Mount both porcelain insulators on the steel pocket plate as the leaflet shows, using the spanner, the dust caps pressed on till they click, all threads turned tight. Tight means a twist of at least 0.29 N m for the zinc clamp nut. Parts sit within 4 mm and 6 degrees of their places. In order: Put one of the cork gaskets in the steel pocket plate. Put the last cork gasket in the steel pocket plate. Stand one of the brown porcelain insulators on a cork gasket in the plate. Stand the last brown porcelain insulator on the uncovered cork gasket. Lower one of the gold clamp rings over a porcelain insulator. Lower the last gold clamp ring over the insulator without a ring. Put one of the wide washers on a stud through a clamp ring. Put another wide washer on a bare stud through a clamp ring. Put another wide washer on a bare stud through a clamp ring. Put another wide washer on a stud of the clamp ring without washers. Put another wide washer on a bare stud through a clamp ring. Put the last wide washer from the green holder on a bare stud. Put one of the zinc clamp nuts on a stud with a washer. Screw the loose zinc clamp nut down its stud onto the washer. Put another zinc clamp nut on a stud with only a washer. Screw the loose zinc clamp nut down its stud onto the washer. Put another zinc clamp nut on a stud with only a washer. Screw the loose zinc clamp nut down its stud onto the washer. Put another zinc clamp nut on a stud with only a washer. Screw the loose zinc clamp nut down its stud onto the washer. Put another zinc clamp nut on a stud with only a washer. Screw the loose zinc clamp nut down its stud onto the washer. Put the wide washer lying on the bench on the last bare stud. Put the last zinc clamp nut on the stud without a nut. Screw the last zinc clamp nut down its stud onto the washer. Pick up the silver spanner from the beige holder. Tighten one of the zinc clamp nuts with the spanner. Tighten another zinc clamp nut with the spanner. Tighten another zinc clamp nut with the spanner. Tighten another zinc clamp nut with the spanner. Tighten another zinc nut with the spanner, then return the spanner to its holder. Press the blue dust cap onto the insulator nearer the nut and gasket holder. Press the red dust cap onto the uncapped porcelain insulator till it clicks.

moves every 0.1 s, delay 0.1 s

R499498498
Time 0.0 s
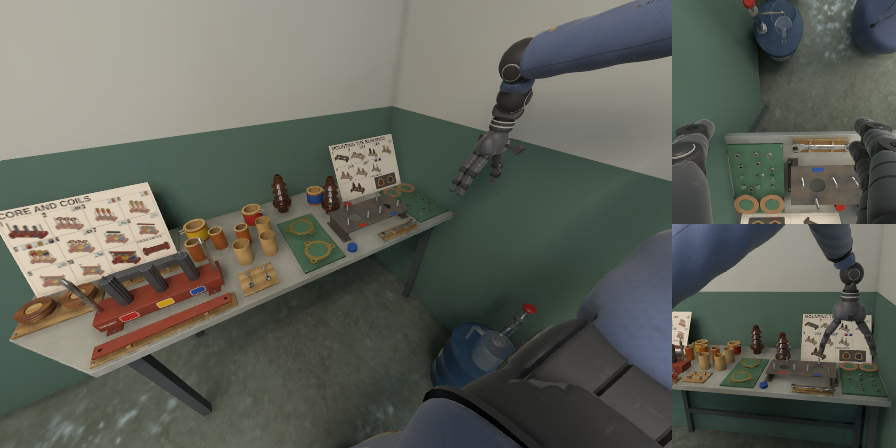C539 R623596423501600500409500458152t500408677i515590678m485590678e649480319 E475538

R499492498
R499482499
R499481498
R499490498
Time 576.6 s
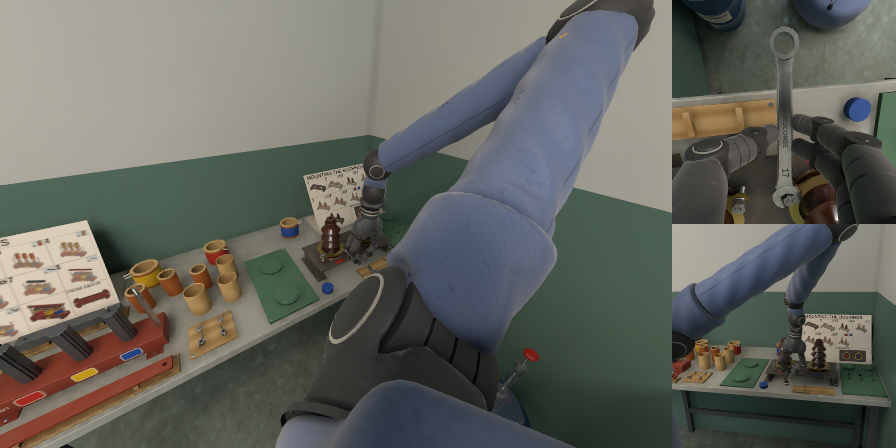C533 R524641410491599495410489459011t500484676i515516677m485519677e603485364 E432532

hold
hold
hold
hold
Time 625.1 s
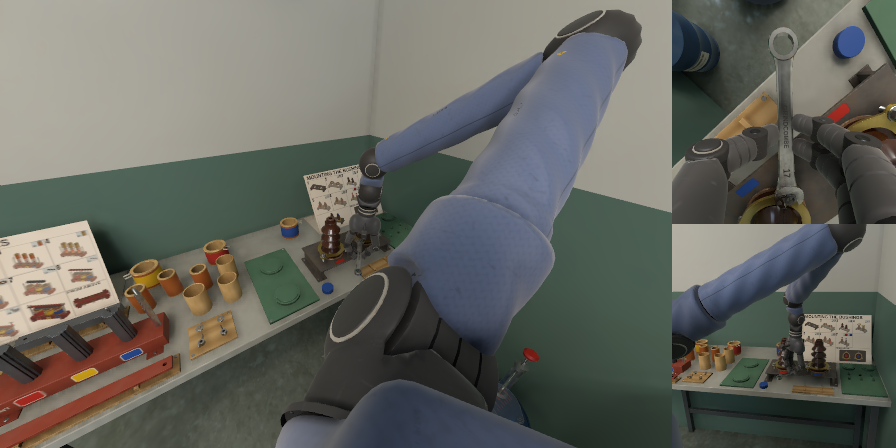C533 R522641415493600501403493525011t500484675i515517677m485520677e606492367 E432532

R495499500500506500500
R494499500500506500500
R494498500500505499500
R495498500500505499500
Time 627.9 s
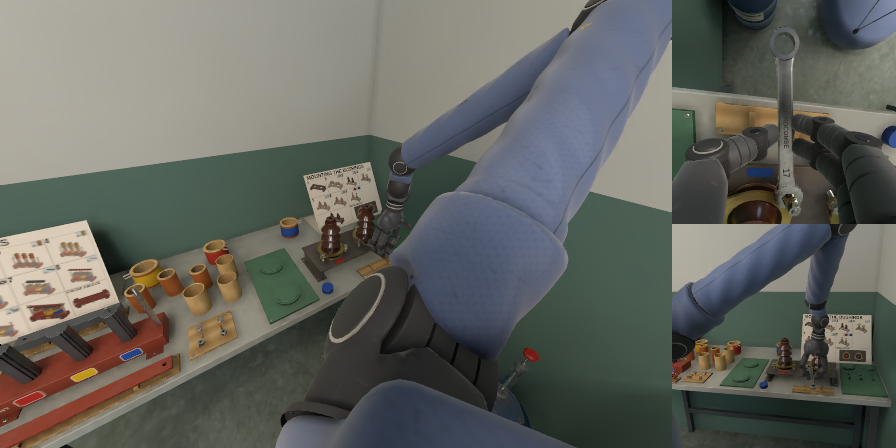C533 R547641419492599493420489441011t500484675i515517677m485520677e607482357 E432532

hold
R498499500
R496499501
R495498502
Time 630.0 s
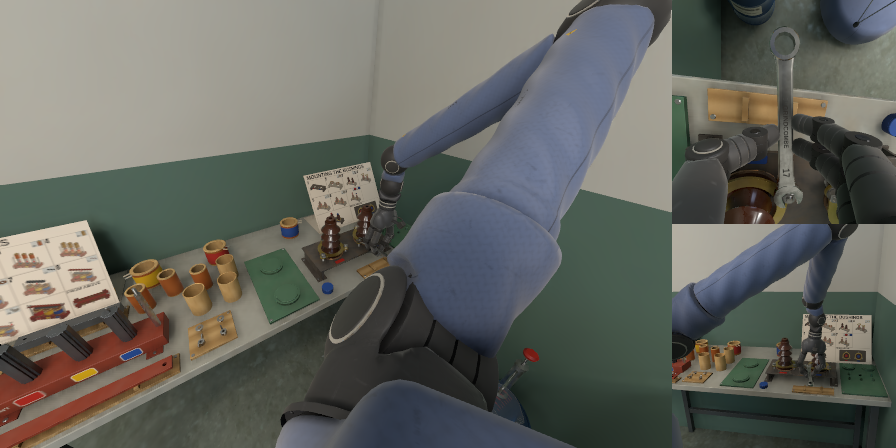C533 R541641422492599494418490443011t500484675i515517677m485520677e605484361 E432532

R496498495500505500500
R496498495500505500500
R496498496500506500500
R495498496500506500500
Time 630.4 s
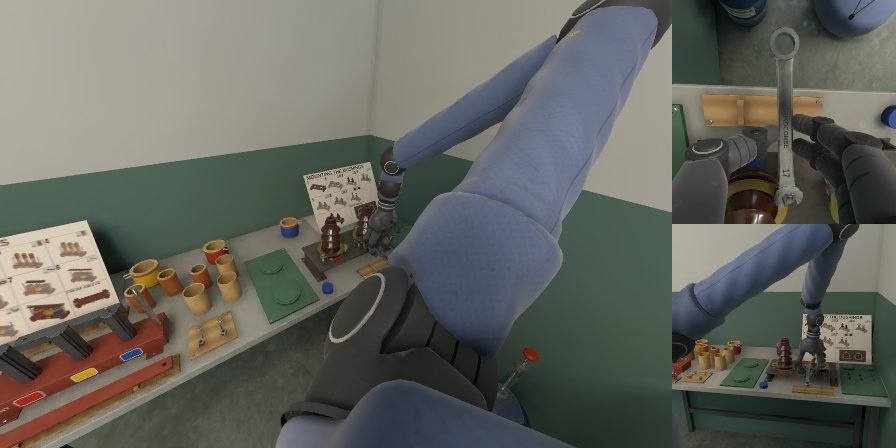C533 R539641420492600495413490452011t500484675i515517677m485520677e606485360 E432532

R495498495500505500500
R495499496500505500500
R495499496500506500500
R495498496501506500500
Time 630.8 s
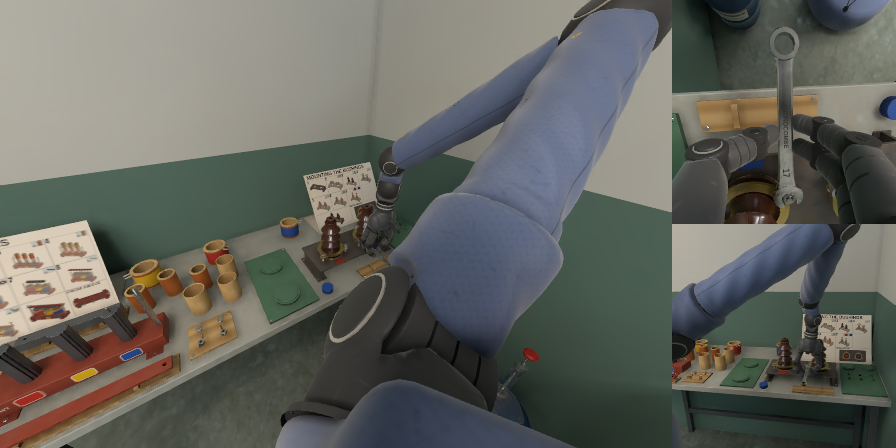C533 R538641419492600495410491458011t500484675i515517677m485520677e607485360 E432532

R495498496501506500500
R495498496500505500500
R495499496500505500500
R495499496500506500500
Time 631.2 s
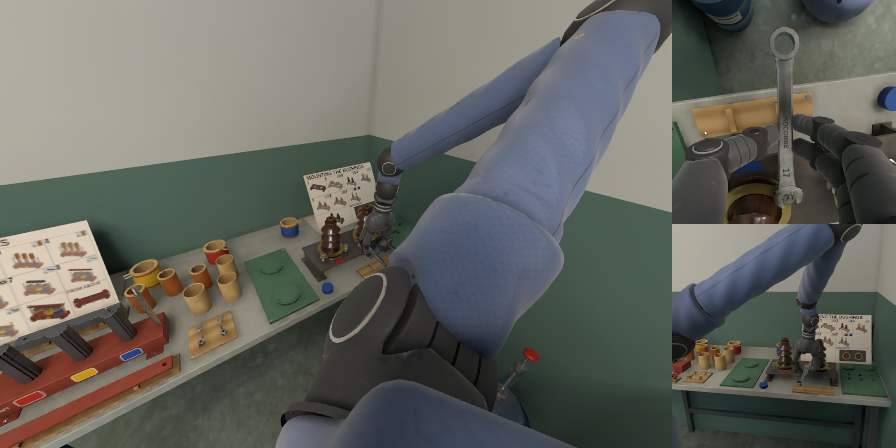C533 R536641418492600497406491466011t500484675i515517677m485520677e607486360 E432532

R495498496500506500500
R495498496500506500500
R495499496500505499500
R494499497500505499500
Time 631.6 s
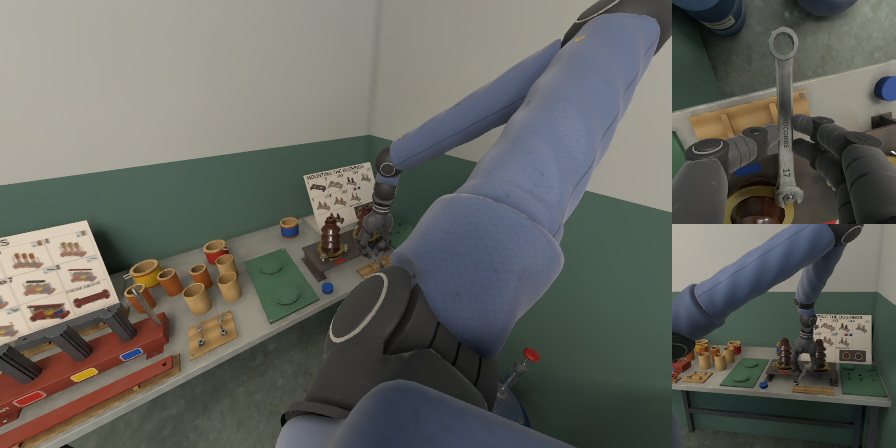C533 R534641417492600498403492475011t500484675i515517677m485520677e607487360 E432532

R494498497500506500500
R494498497500506500500
R495498497500506500500
R494499497500505500500
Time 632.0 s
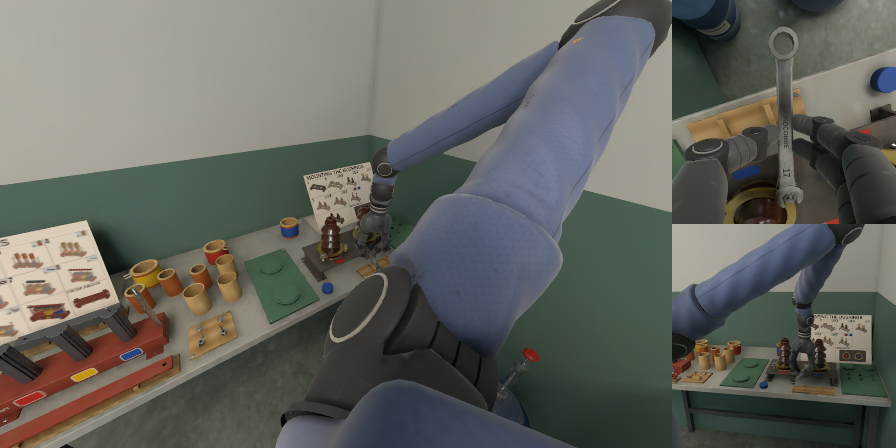C533 R532641417492600499402492483011t500484675i515517677m485520677e607487361 E432532

R494499497500505500500e501508506
R494499497500506500500
R494499497500506500500
R494499497500506500500
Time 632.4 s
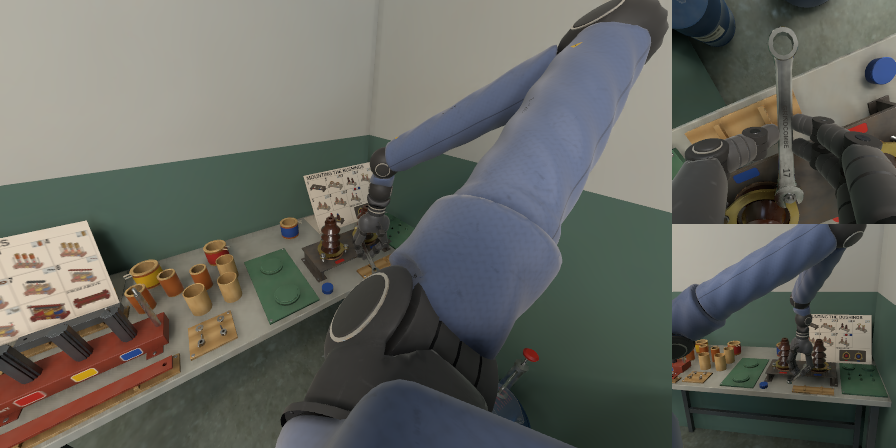C533 R530641416493600500401493491011t500484675i515517677m485520677e608489362 E432532

R494498497500506500500
R494498498500505499500
R494498498500505499500
R493499498500506500500
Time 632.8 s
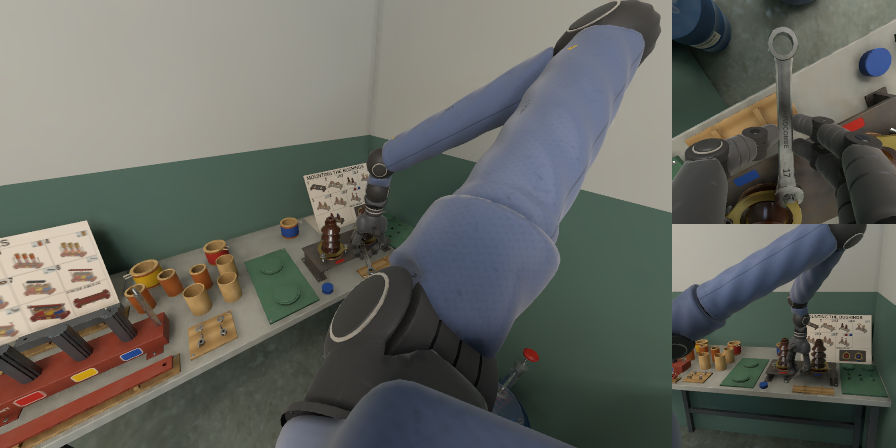C533 R528641415494600500400494499011t500484676i515517677m485520677e607490363 E432532

R494499498500506500500
R494498498499506500500
R494498498499506500500
R493499498500505500500
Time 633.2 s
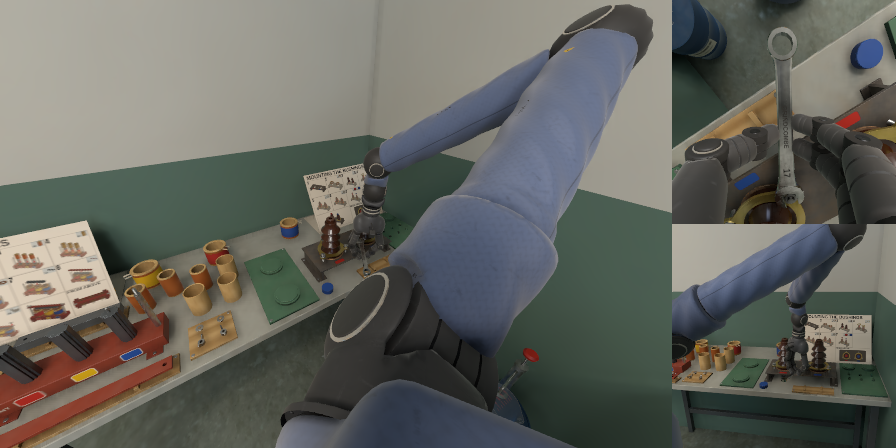C533 R526641415494600500401494510011t500484676i515516677m485520677e607491364 E432532

R493499498500505500500
R493498498500506500500
R493498498500506500500
R493499499500506500500
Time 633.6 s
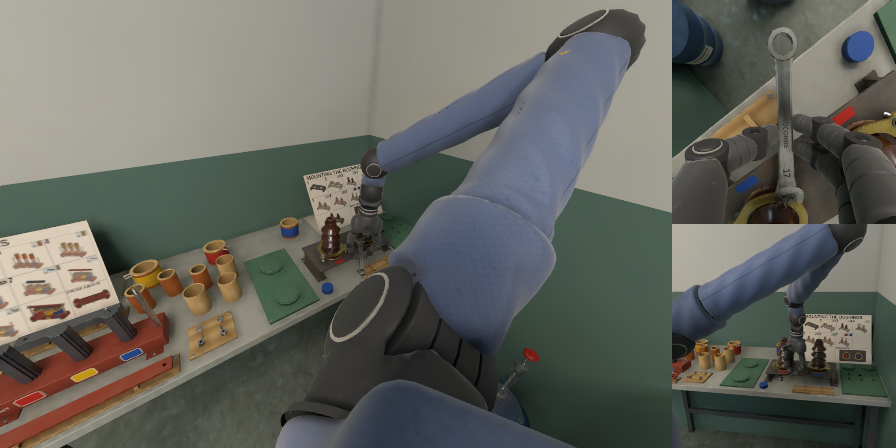C533 R524641415494600501402494518011t500484676i515516677m485520677e606492366 E432532

R494499499500506500500
R494499499500506500500
R493498499500505501500
R493498499500505501500
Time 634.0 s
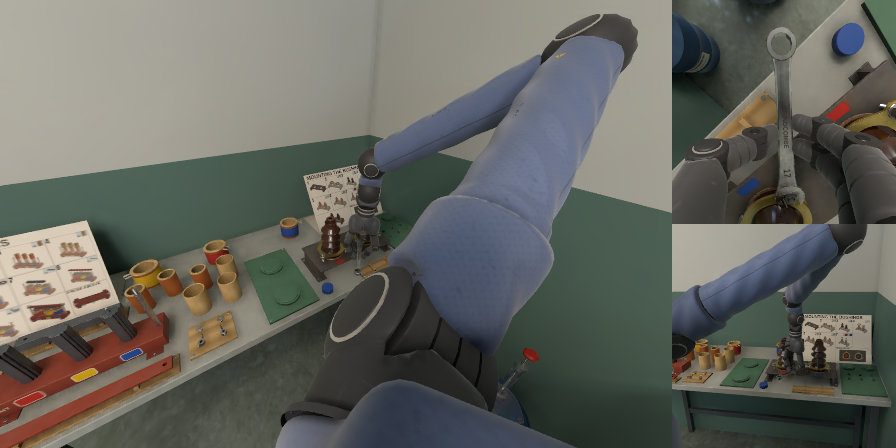C533 R522641415494600502403494525011t500484676i515516677m485520677e606493367 E432532

R493499499500506500500
R493499499500506500500
R492499500500506500500
R492499500500506500500
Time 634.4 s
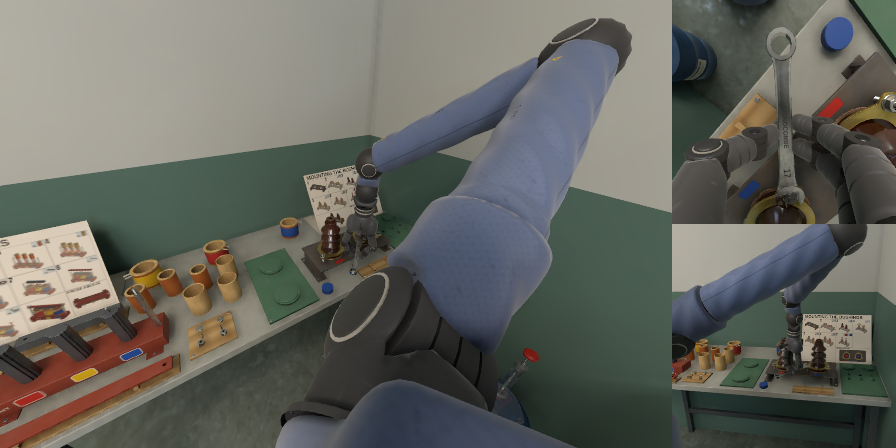C533 R520641416494600502406494534011t500484676i515516677m485520677e605494369 E432532

R493499500500506500500
R493498500500506501500
R493498500500505501500
R494498500500504500500
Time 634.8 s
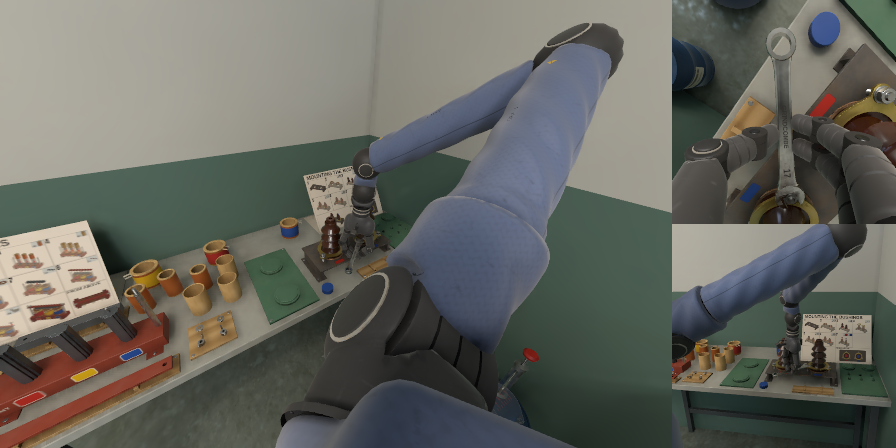C533 R518641416494600503409493542011t500484676i515516677m485520677e605495370 E432532

R500498499500499500500
hold
hold
R499499499
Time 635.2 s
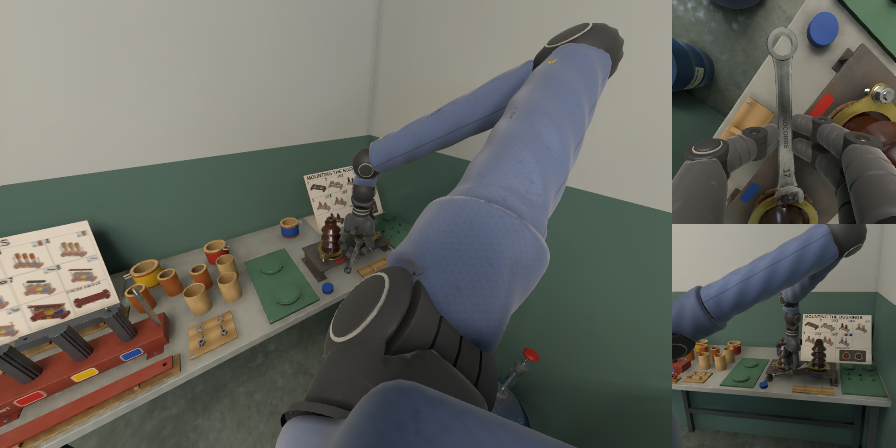C533 R518641416494600503409494541011t500484676i515516677m485520677e605495370 E432532

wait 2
R498498499
R497498499500501500500
R496499499500502500500
R496499499500503500500
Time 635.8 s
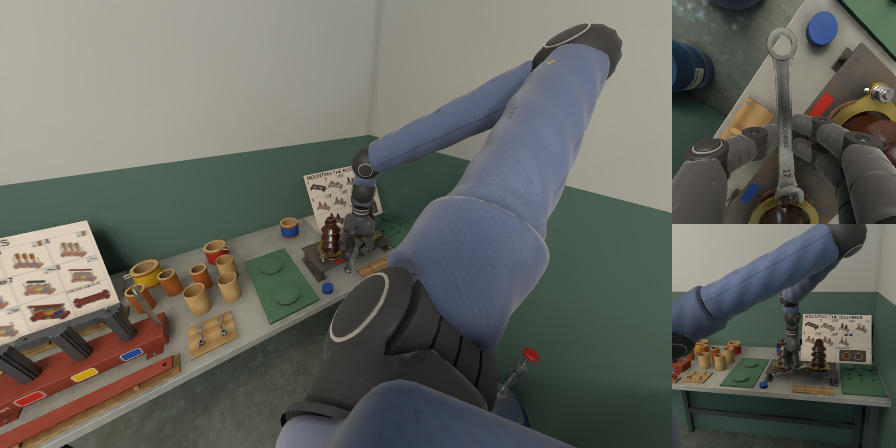C533 R518641416494600503410494542011t500484676i515516677m485520677e604495370 E432532

hold
hold
R500499499500497502500
R502499497501495503500
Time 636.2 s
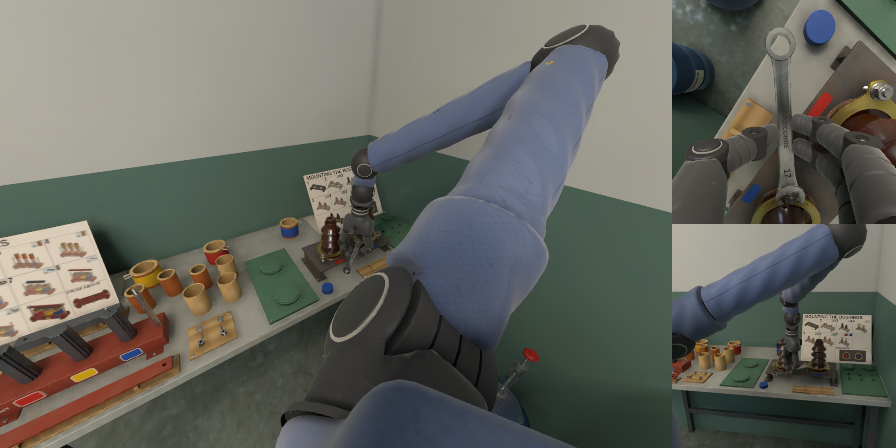C533 R518641416493600503409493542011t500484676i515516677m485520677e605495370 E432532

R503498491501496503500
R503496487500495502500
R504486489500490500500
R506473496500483499500
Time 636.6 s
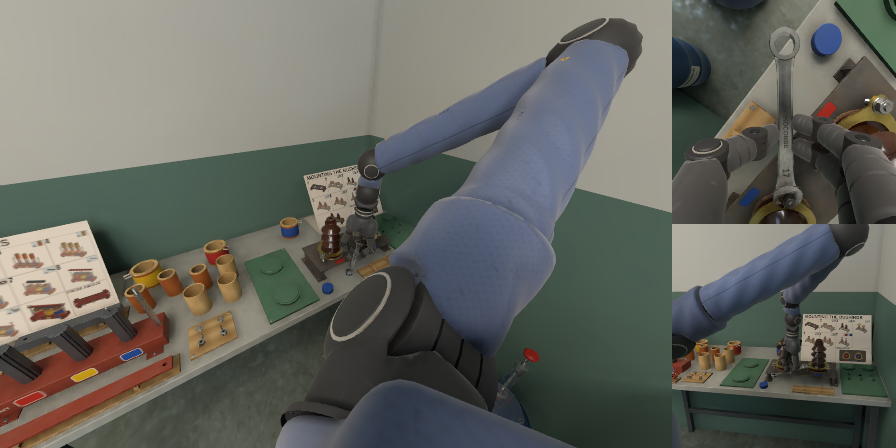C533 R520637412491600503405491529011t500484675i515517677m485519677e608493365 E432532

R510457507499474497500
R514446517499467496500
R515442522500464495500
R517444525501462495500
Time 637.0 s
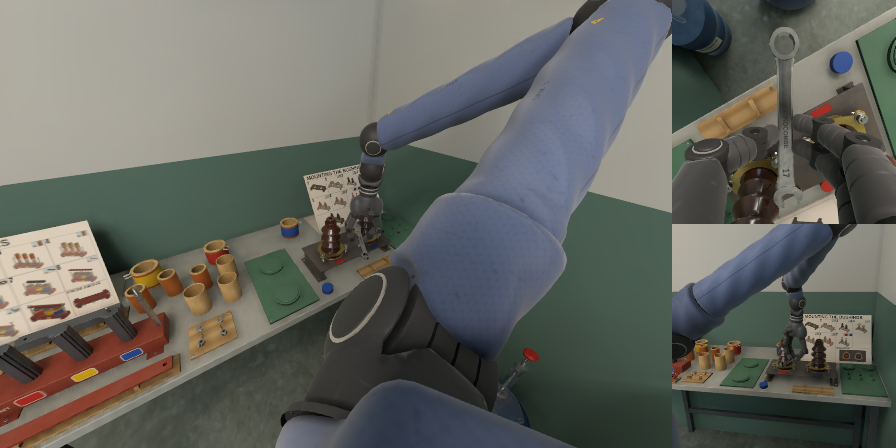C533 R527614420497600499402497478011t500484675i515517677m485519677e604478356 E432532

R520456532501462497500
R523470539501463498500
R526484546501464499500
R528493550501465500500
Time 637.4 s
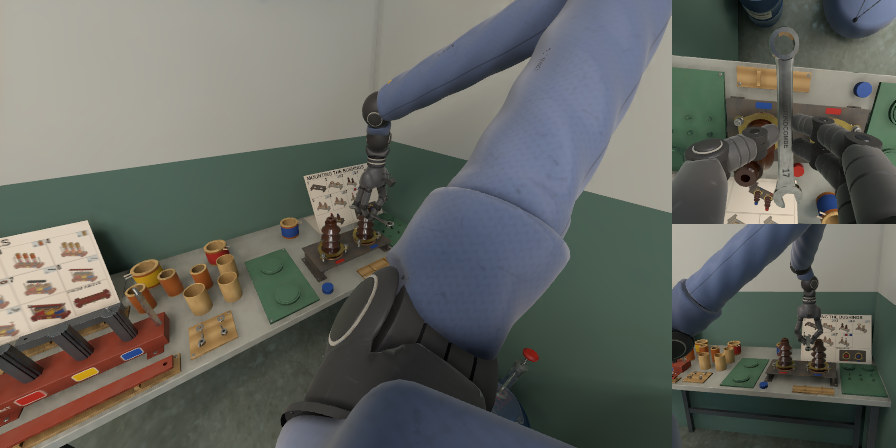C532 R537604439499600499430499429011t500484675i515517677m485519677e595468354 E432532

R530497552501465500500
R530498553502464499500
R531498554502464499500
R531498553502464500500
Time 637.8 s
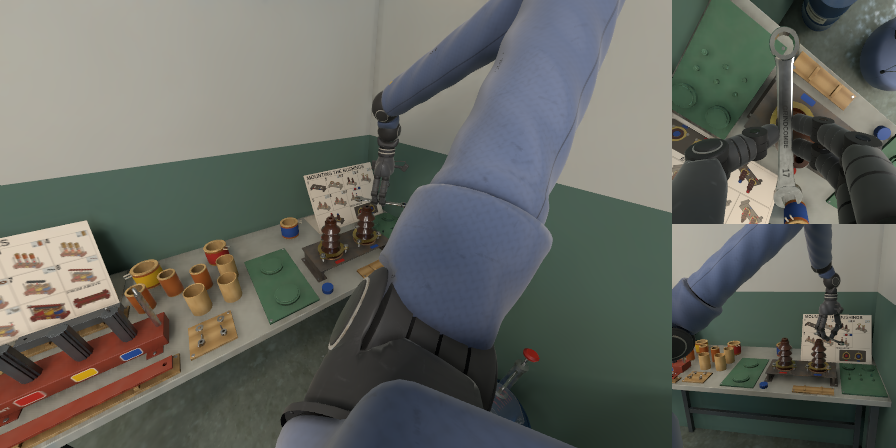C533 R551603463500600498478498403011t500484675i515517677m485519677e583467363 E432532

R529503551502462500500
R527513547501460500500
R518529534500459499500
R507547517498460498500
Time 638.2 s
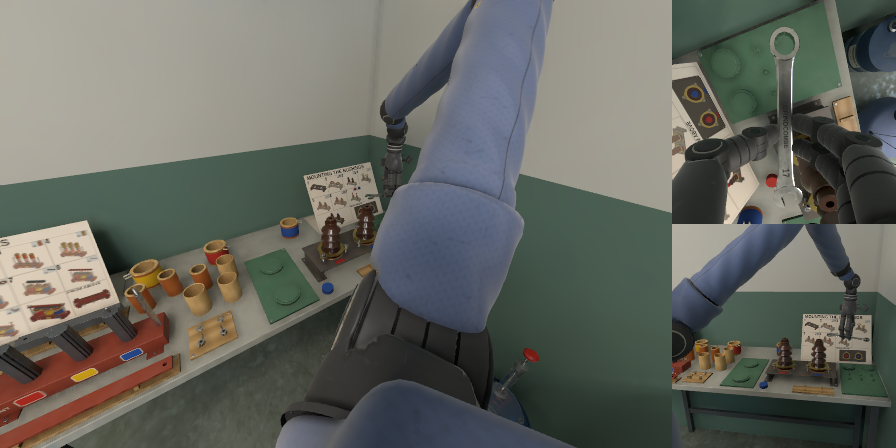C533 R560610481500600497531497405011t500484675i515517677m485519677e568471377 E432532

R499558506498462497500
R497561500498464497500
R497551497498470497500
R498536496500479498500
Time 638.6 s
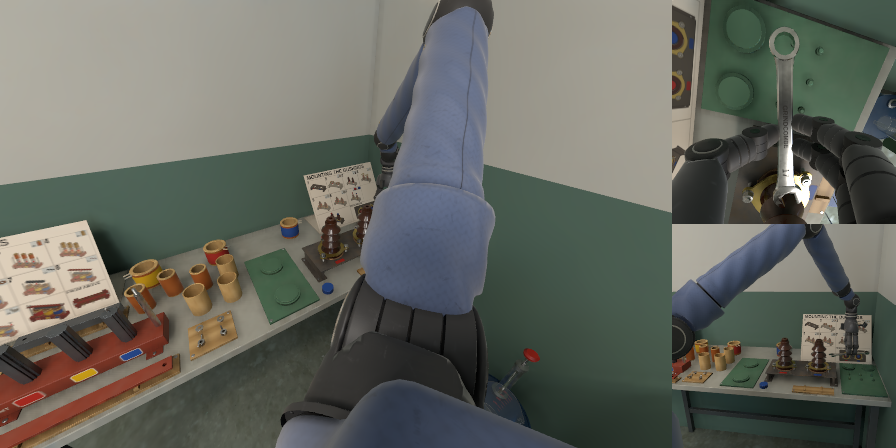C533 R560638482508599493578489438011t500484675i515517677m485519677e556481390 E432532

R498520496501488499500
hold
R500499498500499500500
hold
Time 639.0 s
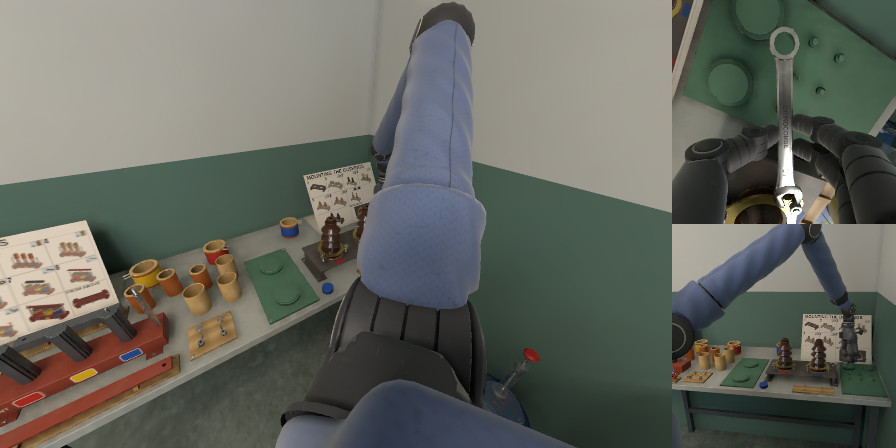C533 R559641482509599494582489444011t500484675i515517677m485519677e553483393 E432532

hold
R501498498501501500500
R503498495501503500500
R503497494500503500500
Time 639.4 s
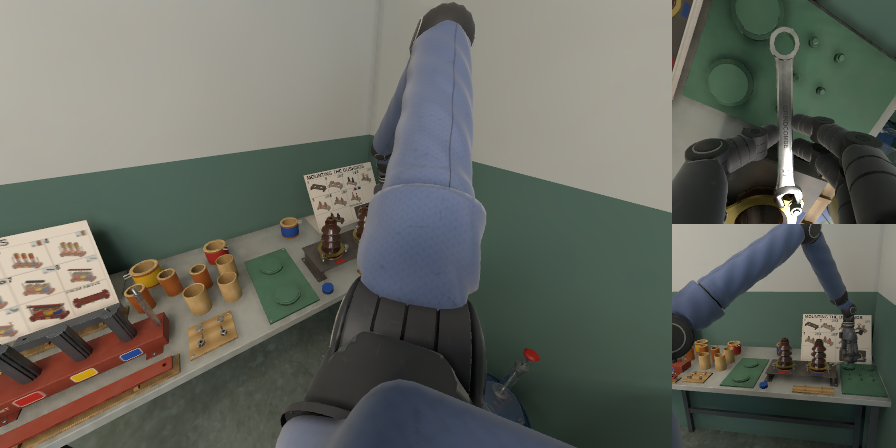C533 R560641481509599494580489442011t500484675i515517677m485519677e554483392 E432532

R504497494500503500500
R504498495500503500500
R503498495499502501500
R501498495
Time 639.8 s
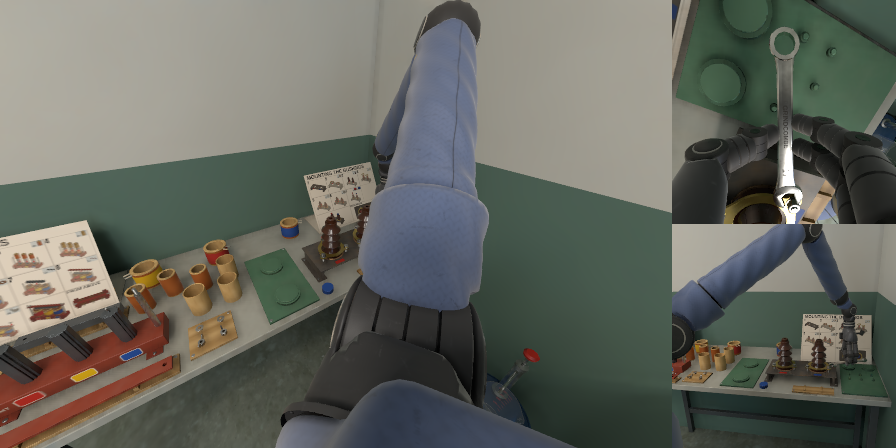C533 R561641479508599493578489439011t500484675i515517677m485519677e556483391 E432532

R500498495
R499497495
R499497494
R499498494
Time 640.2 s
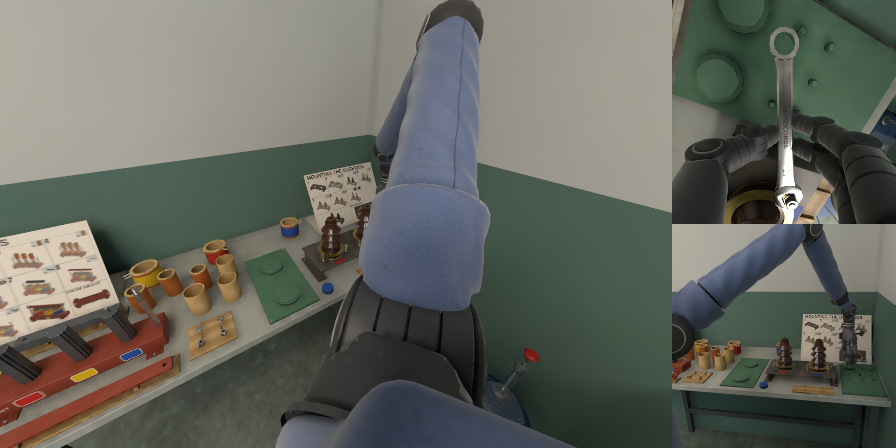C533 R560641477508599493579489439011t500484675i515517677m485519677e556482390 E432532

R499498494
R499498493
R499498493
hold
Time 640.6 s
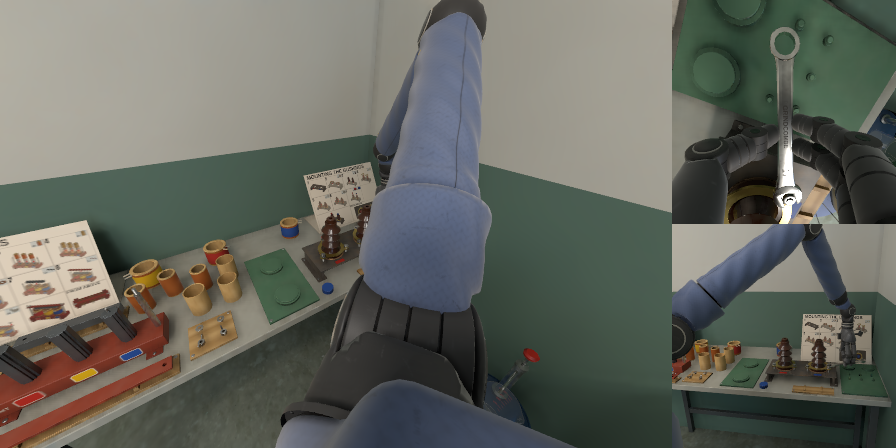C533 R560641475508599493578489439011t500484675i515517677m485519677e557481389 E432532

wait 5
R501497498
hold
hold
hold
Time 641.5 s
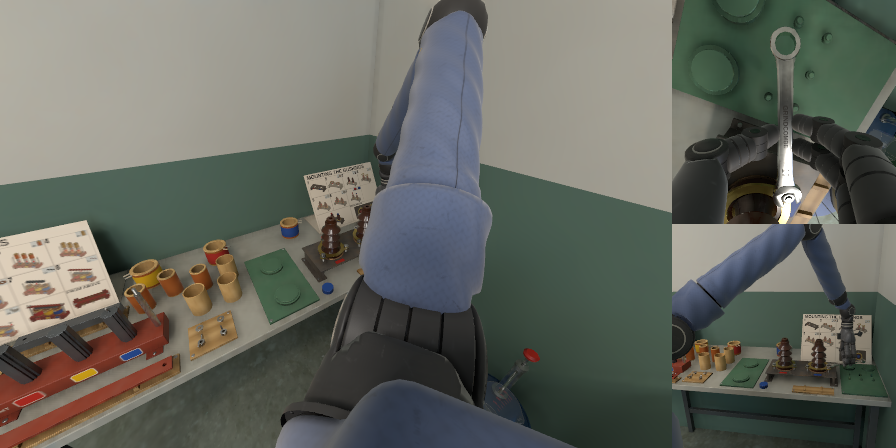C533 R560641475508599493578489439011t500484675i515517677m485519677e557480389 E432532

R506498495500508500500
R512498491500516500500
R514498489501518500500
R513498489500518500500
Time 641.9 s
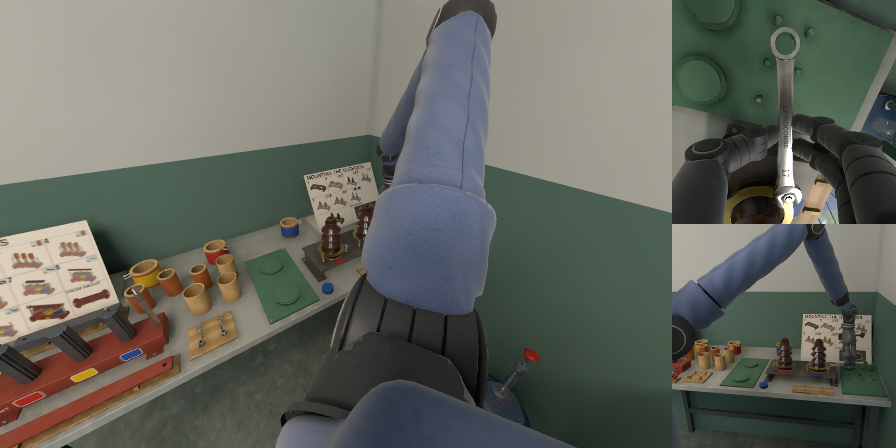C533 R564641472507599492565490425011t500484675i515517677m485519677e563481387 E432532

R512498488500519500500
R510498487500519499500
R510497486500518499500
R509498485499518500500
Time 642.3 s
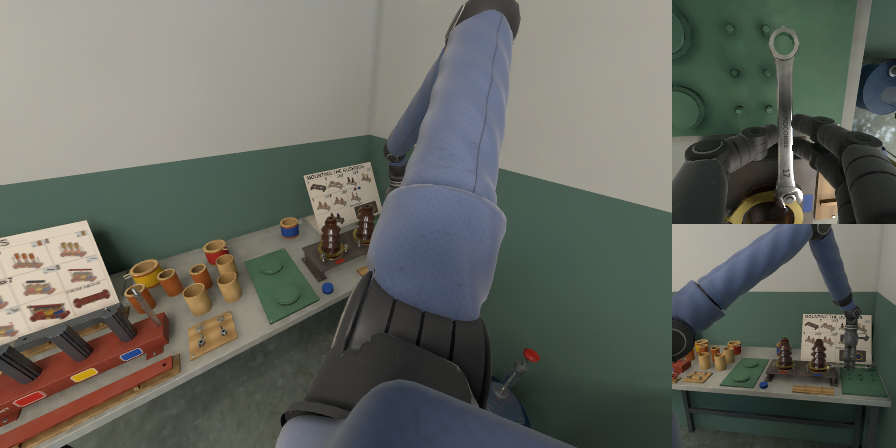C533 R568641467505599491541490409011t500484675i515517677m485519677e570481384 E432532

R508498485499518500500
R507498485500518500500
R506498485500519500500
R505498484500519500500
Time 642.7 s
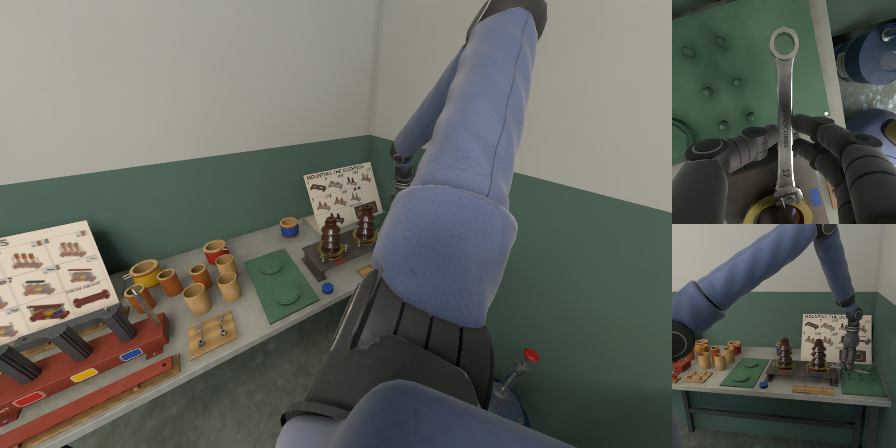C533 R571641461502599489513489401011t500484675i515517677m485520677e579481379 E432532

R504497484500518500500
R503498483499518500500
R501498483499518500500
R500499484500518500500
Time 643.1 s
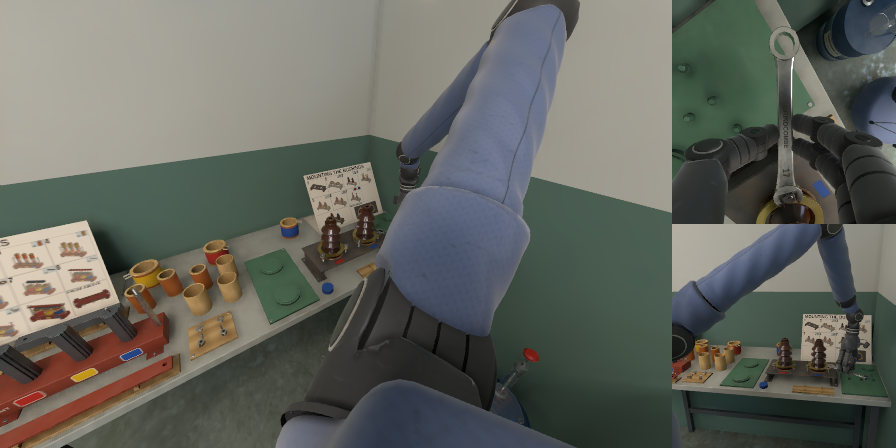C533 R572641453498599489482489402011t500484675i515517677m485519677e587481374 E432532

R499498484500519500500
R498498484500518500500
R496498484500518500500
R495498484499518500500
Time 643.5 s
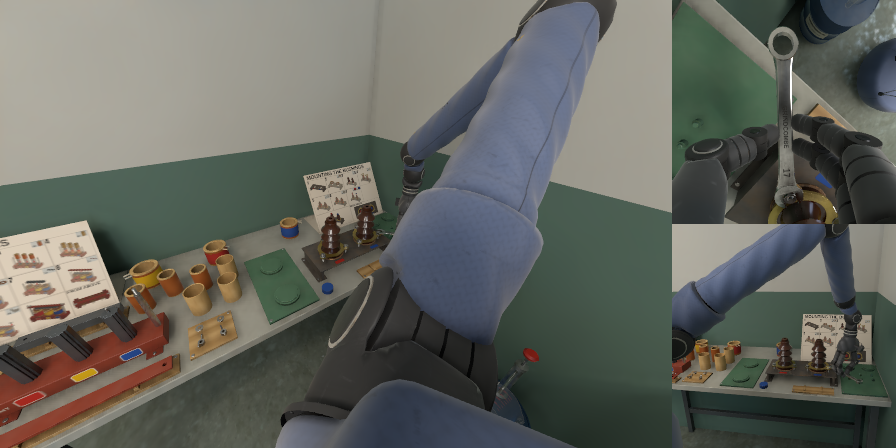C533 R571641446496599491455490411011t500484675i515517677m485520677e595482368 E432532

R495498485499519500500
R493499485500519500500
R492498486500519500500
R492498487499517500500
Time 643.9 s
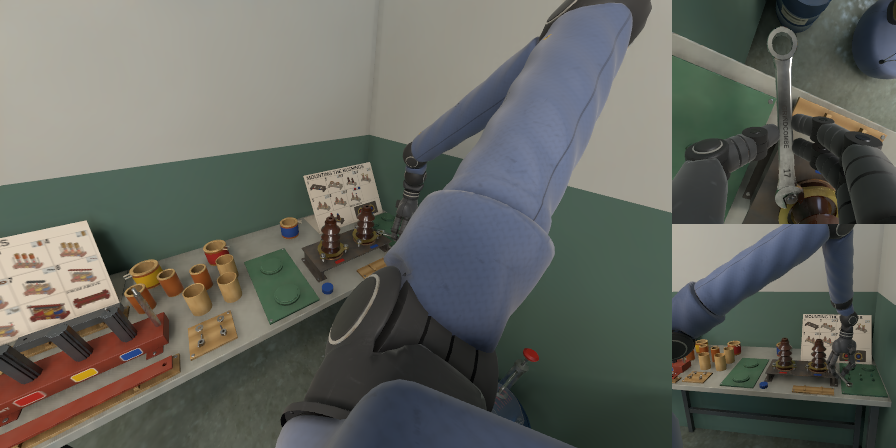C533 R568641441493599492434490426011t500484675i515517677m485520677e602483363 E432532

R493499490500513500500
R495499494500509500500
R496498495500507500500
R496498496500506500500
